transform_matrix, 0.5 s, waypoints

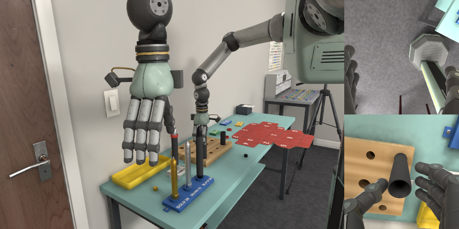R 459 -261 101, 0 0 -100, 13 99 0, 40, tips 0 -30 145, 23 28 147, 0 28 147, -23 28 147. L 407 419 367, 0 0 -100, 0 -100 0, 126, tips 0 76 145, 23 -74 147, 0 -74 147, -23 -74 147. Base. Camera 241 795 524, 32 -91 -26, -95 -32 -4
right matrix: -0.991 0.133 -0.004 0.459 0.133 0.991 0.000 -0.261 0.004 -0.001 -1.000 0.101; gripper: 0.040; thumb: 0.000 -0.030 0.145; index: 0.023 0.028 0.147; middle: 0.000 0.028 0.147; ring: -0.023 0.028 0.147
left matrix: 1.000 0.000 0.004 0.407 0.000 -1.000 0.002 0.419 0.004 -0.002 -1.000 0.367; gripper: 0.126; thumb: 0.000 0.076 0.145; index: 0.023 -0.074 0.147; middle: 0.000 -0.074 0.147; ring: -0.023 -0.074 0.147
base: 0.000 0.000 0.000

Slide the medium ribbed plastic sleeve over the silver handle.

right gripper: 0.022; thumb: 0.000 -0.019 0.145; index: 0.023 0.019 0.147; middle: 0.000 0.019 0.147; ring: -0.023 0.017 0.147
left matrix: 1.000 0.000 0.004 0.407 0.000 -1.000 0.003 0.419 0.004 -0.003 -1.000 0.367
